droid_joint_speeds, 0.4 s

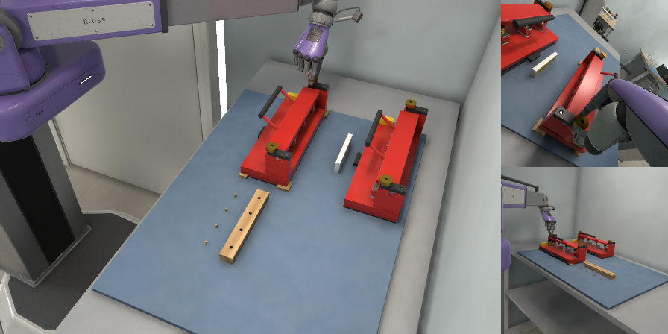R joints -47 87 309 -27 -113 131, 606 468 127, 0 1 -100, 2 -100 -1, 5, tips 16 30 121, 16 65 123, 7 33 75, -8 30 68, -17 31 60. Torso joints 668. Base. Camera 943 -554 820, -33 64 -69, 89 46 0

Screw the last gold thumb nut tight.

[-0.01, 0.00, -0.013, -0.06, 0.06, -0.12, 0.96, -0.003, -0.029, 0.008, -0.004, 0.037, 0.009, 0.000, -0.001, -0.002, 0.002, -0.001, 0.003, -0.002, 0.000, -0.002, 0.000, 0.000, 0.000, 0.000]
